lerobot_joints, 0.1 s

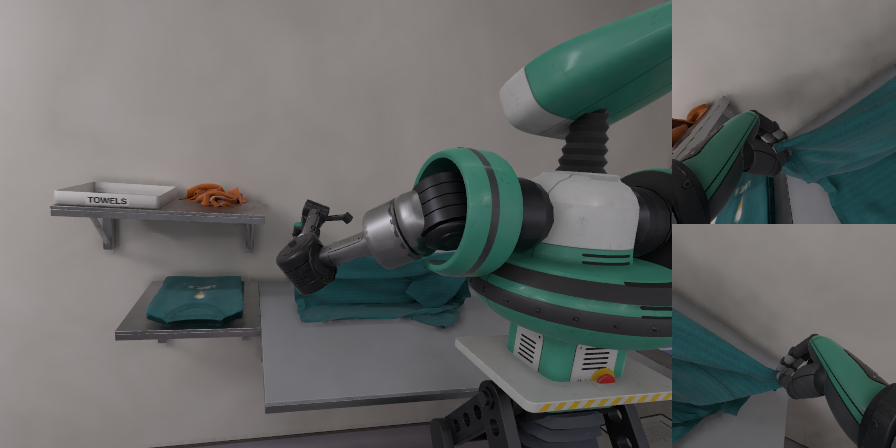R joints 66 51 -64 79 45 -44 36, 675 -311 1053, 29 0 -96, 96 0 29, 0, tips 16 47 122, 20 60 126, 4 58 125, -13 53 122, -27 55 109. L joints 48 40 -35 77 36 -50 20, 681 310 1038, 30 -1 -95, -95 1 -30, 0, tips 16 -46 121, 21 -62 125, 3 -60 124, -12 -56 122, -28 -58 109. Torso joints 360. Base. Camera -477 514 1354, 95 -24 -19, -22 -97 9
{"right_j1.pos": 66.1, "right_j2.pos": 51.3, "right_j3.pos": -64.3, "right_j4.pos": 79.0, "right_j5.pos": 45.4, "right_j6.pos": -44.4, "right_j7.pos": 35.8, "right_grip.pos": 0, "right_thumb_x.pos": 15.9, "right_thumb_y.pos": 47.0, "right_thumb_z.pos": 121.7, "right_index_x.pos": 20.0, "right_index_y.pos": 59.7, "right_index_z.pos": 125.6, "right_middle_x.pos": 4.0, "right_middle_y.pos": 57.8, "right_middle_z.pos": 124.8, "right_ring_x.pos": -12.6, "right_ring_y.pos": 52.8, "right_ring_z.pos": 121.7, "right_little_x.pos": -27.3, "right_little_y.pos": 55.3, "right_little_z.pos": 109.4, "left_j1.pos": 48.2, "left_j2.pos": 40.0, "left_j3.pos": -34.6, "left_j4.pos": 76.6, "left_j5.pos": 36.1, "left_j6.pos": -50.2, "left_j7.pos": 20.1, "left_grip.pos": 0, "left_thumb_x.pos": 16.3, "left_thumb_y.pos": -46.4, "left_thumb_z.pos": 121.2, "left_index_x.pos": 20.6, "left_index_y.pos": -61.9, "left_index_z.pos": 125.3, "left_middle_x.pos": 3.4, "left_middle_y.pos": -59.7, "left_middle_z.pos": 124.2, "left_ring_x.pos": -12.4, "left_ring_y.pos": -56.3, "left_ring_z.pos": 121.8, "left_little_x.pos": -27.5, "left_little_y.pos": -57.8, "left_little_z.pos": 109.2, "t1.pos": 359.6, "forward.pos": 0.0, "left.pos": 0.0, "turn_left.pos": 0.0}

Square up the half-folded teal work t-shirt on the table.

{"right_j1.pos": 63.4, "right_j2.pos": 54.1, "right_j3.pos": -64.8, "right_j4.pos": 83.3, "right_j5.pos": 43.1, "right_j6.pos": -43.3, "right_j7.pos": 39.4, "right_grip.pos": 0, "right_thumb_x.pos": 19.3, "right_thumb_y.pos": 70.6, "right_thumb_z.pos": 108.5, "right_index_x.pos": 20.0, "right_index_y.pos": 41.3, "right_index_z.pos": 118.1, "right_middle_x.pos": 4.4, "right_middle_y.pos": 50.2, "right_middle_z.pos": 121.5, "right_ring_x.pos": -12.6, "right_ring_y.pos": 53.7, "right_ring_z.pos": 121.7, "right_little_x.pos": -27.2, "right_little_y.pos": 55.7, "right_little_z.pos": 109.4, "left_j1.pos": 43.7, "left_j2.pos": 42.2, "left_j3.pos": -33.9, "left_j4.pos": 80.9, "left_j5.pos": 35.1, "left_j6.pos": -49.2, "left_j7.pos": 22.5, "left_grip.pos": 0, "left_thumb_x.pos": 19.0, "left_thumb_y.pos": -68.9, "left_thumb_z.pos": 108.8, "left_index_x.pos": 20.0, "left_index_y.pos": -43.6, "left_index_z.pos": 118.3, "left_middle_x.pos": 4.3, "left_middle_y.pos": -53.6, "left_middle_z.pos": 121.9, "left_ring_x.pos": -12.5, "left_ring_y.pos": -56.8, "left_ring_z.pos": 121.7, "left_little_x.pos": -27.5, "left_little_y.pos": -58.2, "left_little_z.pos": 109.2, "t1.pos": 359.0, "forward.pos": 0.0, "left.pos": 0.0, "turn_left.pos": 0.0}
